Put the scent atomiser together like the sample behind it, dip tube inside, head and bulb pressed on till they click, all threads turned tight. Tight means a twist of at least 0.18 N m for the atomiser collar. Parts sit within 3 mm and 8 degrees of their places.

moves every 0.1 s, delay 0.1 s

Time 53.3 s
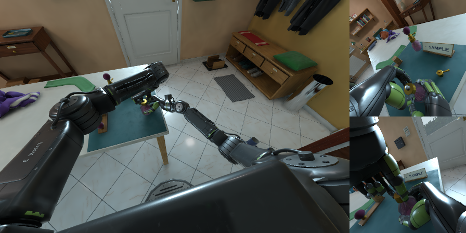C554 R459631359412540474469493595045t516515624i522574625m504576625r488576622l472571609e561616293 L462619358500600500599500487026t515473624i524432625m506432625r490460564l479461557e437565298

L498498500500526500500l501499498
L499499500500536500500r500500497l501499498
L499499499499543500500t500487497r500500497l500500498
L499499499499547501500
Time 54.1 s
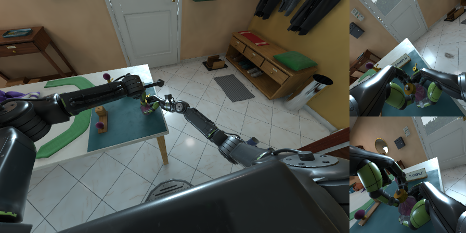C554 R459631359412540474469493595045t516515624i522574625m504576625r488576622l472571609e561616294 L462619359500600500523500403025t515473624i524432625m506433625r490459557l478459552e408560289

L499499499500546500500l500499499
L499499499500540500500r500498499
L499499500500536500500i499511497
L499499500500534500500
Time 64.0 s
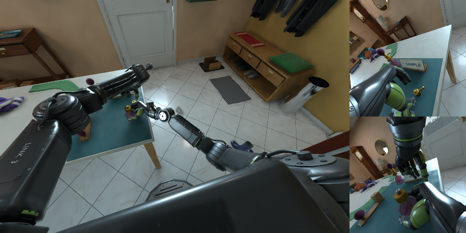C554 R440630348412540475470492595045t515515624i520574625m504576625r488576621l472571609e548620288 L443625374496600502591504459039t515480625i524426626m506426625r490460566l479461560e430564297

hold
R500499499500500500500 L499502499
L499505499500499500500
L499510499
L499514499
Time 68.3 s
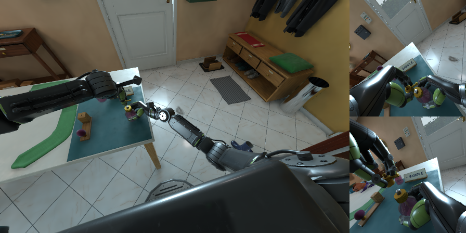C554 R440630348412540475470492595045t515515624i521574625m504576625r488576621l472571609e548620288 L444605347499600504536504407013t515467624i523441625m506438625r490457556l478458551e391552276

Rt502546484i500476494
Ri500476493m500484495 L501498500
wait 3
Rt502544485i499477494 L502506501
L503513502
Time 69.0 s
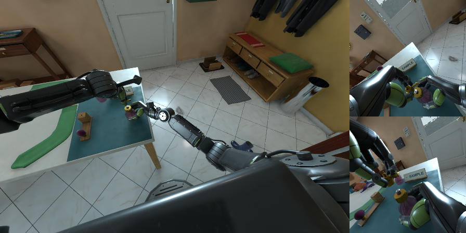C554 R440630348412540475470492595045t515515624i522574625m504576625r488576621l472571609e548620288 L444605348499600504536504407013t515467624i523441625m506438625r490457556l478458551e391552276

L502515501
L501513500
L500509499
L500506499
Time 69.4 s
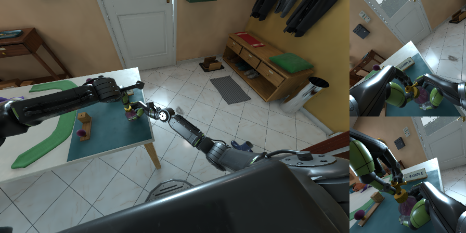C554 R440630348412540475470492595045t515515624i522574625m504576625r488576621l472571609e548620288 L444612348499600504536504407013t515467624i523441625m506438625r490457556l478458551e392556277

L501503499501500499500
Rt502541487i499479494m501486496 L501500499
Rt502542486i499478494m501485496
Rt502541487i499479495m500486496
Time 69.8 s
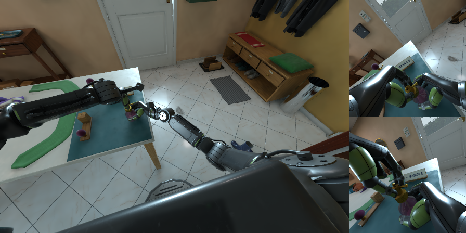C554 R440630348412540475470492595045t515515624i521574625m504576625r488576621l472571609e548620288 L444613348500600505536504407013t515467624i523441625m506438625r490457556l478458551e392557276

Rt500533491i499483496m500488496r501495499 Lt500492498i500503500m500504499
Rt501537489i499481495m500487496 L501499499500501501500t500497500i500501500m500501500
Rt502541487i499479494m500486496 L501499499500502501500t500501500i500499500m500499500
Rt501534491i499483496m500488497r500496500 L501500500500503500500t500503500i500497500m500497500
Rt501536491i500482496m500487497 Lt500505500i500495500m500495500
Rt502540488i500479495m501486496r500495499 L500499499500502500500t501518499i500483500m500483499r500502504l500501504
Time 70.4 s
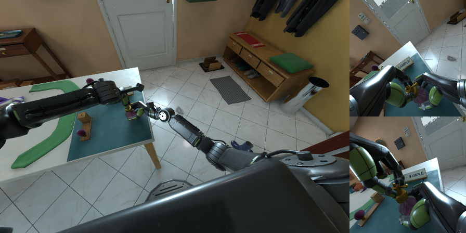C554 R440630348412540475470492595045t515515624i521574625m504576625r488576621l472571609e548620288 L444613348499600505534504406017t514469624i524439625m506436625r490457556l478458551e392557276

Rt502544485i500477494m501485496r501493499 L501496499500503500500t501518500i500482500m500484500l500501503
Rt503546483i499476493m501484495 L500481499500503500500t500513500i500486500r500502507l501502506
Rt501539488i499480495m500486496r501495499 L496469497500503500500r500501504l500501503e495482496
Rt501538489 L481477489499509500500t500501500m501499500r500500504l500500503e480484478
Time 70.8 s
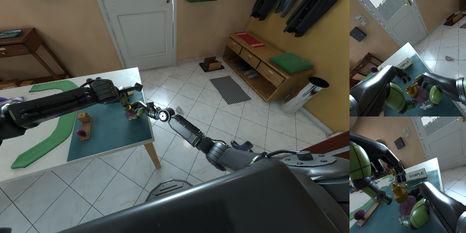C554 R440630348412540475470492595045t515515624i522574625m505576625r488576621l472571609e548620288 L444610348500600504530504405052t515487624i524421625m506420625r490459560l478460555e391555275

Rt501537489i499481495m500487496r500495499 L464493480499516500500r500500502l500500502e469495459
Rt501536490 L455505476499518500500r500500502e467501450
Rt502540488i499479495m500486496 L455510476500518500500r500500502e473503450
Rt501534491i500483496m500488497 L457514477499518500500l501500501e478502452
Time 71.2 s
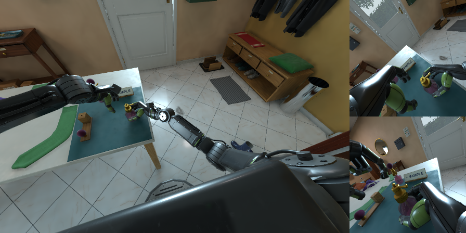C554 R440631348412540475470492595045t515515624i521574625m504576625r488576621l472571609e548620288 L431606341500600503510503401054t515488624i524419625m507419625r490459564l478460558e380552260

Rt501538489i500481495m500487496 L457514478499519501500r500501501
Rt501537489 L457514479500519501500
Rt501538489 L457514478500518501500
Rt501534491i499483496m501488497 L457515477499518501500
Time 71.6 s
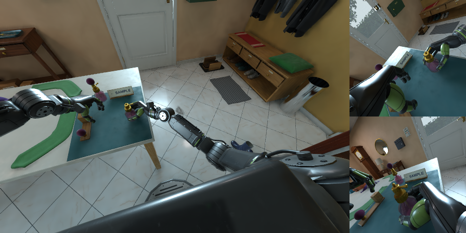C554 R441630348412540475470492595045t515515624i521574625m504576625r488576621l472571609e548620288 L411612332500600502482502402054t515488624i524419625m507419625r490460566l479460559e372552240

L458515478499518501500
L465512482499516501500
L474508486500512501500
L487504492500507501500
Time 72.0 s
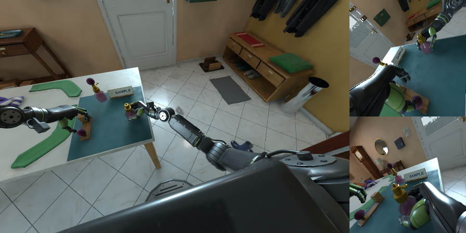C554 R441630348412540475470492595045t515515624i521574625m505576625r488576621l472571609e549620288 L393619323500600501457501410054t515488624i524419625m507419625r490460566l479460559e370554229

Rt501536490i499482495 L497500497
hold
hold
Rt501537489m500487496
Rt501538489i500481495 L501500499
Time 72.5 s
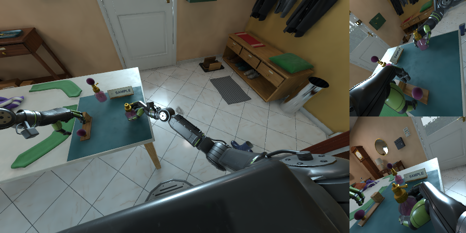C554 R441630348412540475470492595045t515515624i521574625m505576625r488576621l472571609e549620288 L390620321500600501451501413054t515488624i524419625m507419625r490460566l479460559e370554228

L501504497
L501509496499500500500
L501513496
L502515498
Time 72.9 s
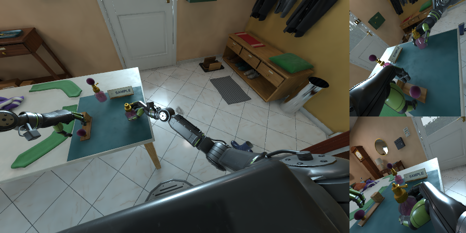C554 R441630348412540475470492595045t515515624i521574625m504576625r488576621l472571609e548620288 L390623320500600500451500413054t515488624i524419625m507419625r490460566l479460559e370555228

L502513499
L502509499
L501503499
L501500499
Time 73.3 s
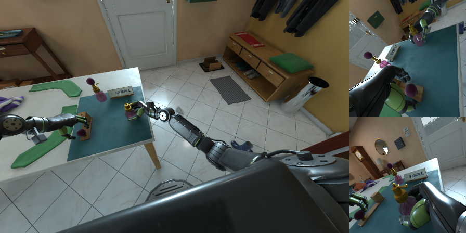C554 R441630348412540475470492595045t515515624i521574625m504576625r488576621l472571609e549620288 L390628319500600500451500413054t515488624i524419625m507419625r490460566l479460559e371556228

hold
hold
Lt500488500i500512500m500512500
hold
Lt500488500i500512500m500513500
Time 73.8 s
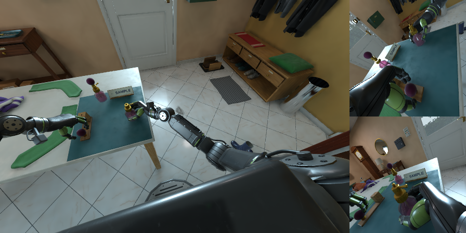C554 R441630348412540475470492595045t515515624i521574625m504576625r488576621l472571609e549620288 L390629319500600500451500413042t515482624i524425625m507425626r490460566l479460559e371557228

Lt500490500i500505500m500506500
Lt500495500i500505500m500501500
Lt500499499i499501500m499502499
Lt501495498i499503499m499505498r500499498l500500499
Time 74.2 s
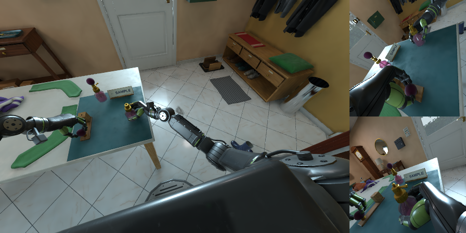C554 R441630348412540475470492595045t515515624i521574625m504576625r488576621l472571609e548620288 L390628319500600500451500413029t515476625i524432626m507431626r490460566l479460559e370557228

Lt501490497i499505498m500507497r500500497l500500497
L503490501t501492498i500504499m500505498r500500497
L507475502t501491498i500505499m500506499r500500497l501500498e499490500
L517466508r500500497l501499498
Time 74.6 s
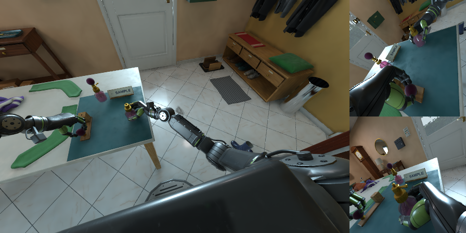C554 R441630348412540475470492595045t515515624i521574625m504576625r488576621l472571609e549620288 L391626320500600500451500413028t515475624i524433625m506433625r490460563l479460556e371556228

L530467515t500491498r500500497l501499498
L540472520r500500497l500500498
L544475522m500505498r500500497l500500498
L545477523
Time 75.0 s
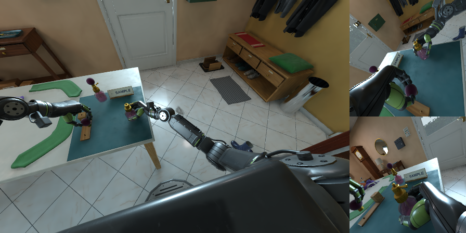C554 R441630348412540475470492595045t515515624i521574625m504576625r488576621l472571609e549620288 L404613327500600500452500412027t515475624i524434625m506433626r490460559l479460554e371552234

L544478523500500499500r500499498l500499498e508491534
L544479522
L544479522
L545479522r499499499l500499499
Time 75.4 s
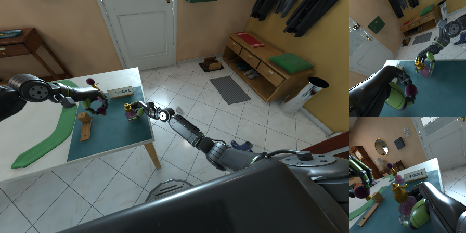C554 R441630348412540475470492595045t515515624i521574625m504576625r488576621l472571609e548620288 L423604337500600499452500412027t515475624i524434625m506433626r491459557l479459552e374549248

L545479523
L540482520e519489533
L532485516r500498499
L520490509
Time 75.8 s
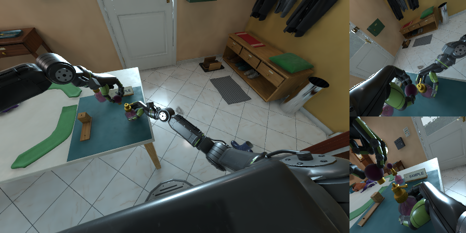C554 R440630348412540475470492595045t515515624i521574625m504576625r488576621l472571609e548620288 L440596346500600499452500412027t515475624i524434625m506433626r490458556l478458551e382545263

L509495503
hold
hold
hold
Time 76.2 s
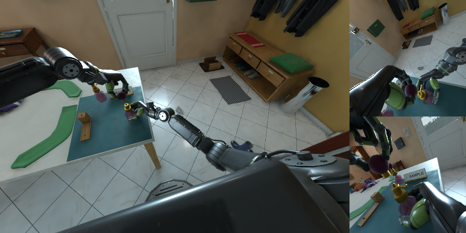C554 R440630348412540475470492595045t515515624i521574625m504576625r488576621l472571609e548620288 L444595348500600500452500412027t515475624i524434625m506433626r490457556l478458551e385543268

L501506499501500501500
L502512499
L501514499
L501512499
